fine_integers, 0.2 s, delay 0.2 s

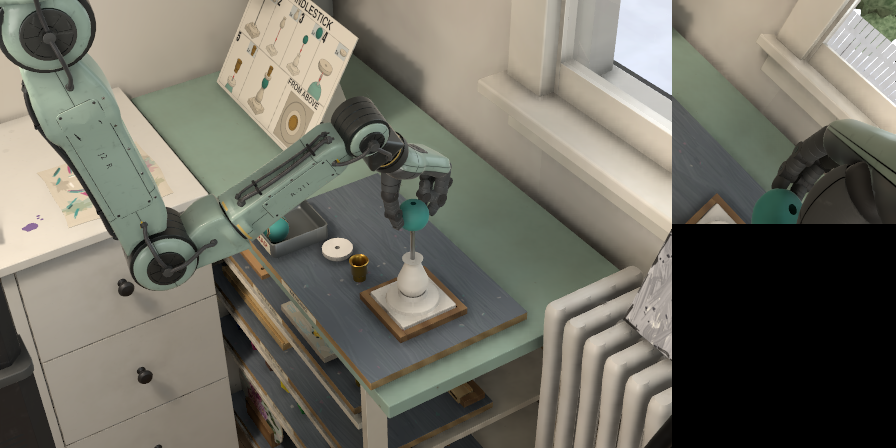R 598 -23 232, 0 0 -100, 98 20 0, 45, tips 20 23 148, 31 87 150, 8 88 150, -13 52 68. Camera -182 -1265 1356, 36 70 -62, 87 -49 -5
59797,-2278,23191,19885,24308,-44,4535,1986,2320,14836,3111,8741,14976,839,8787,14983,-1341,5199,6783

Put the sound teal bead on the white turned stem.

59707,-2280,19379,19889,24296,-30,3068,2050,3483,14665,3055,8103,14879,828,8157,14837,-1340,5208,6786
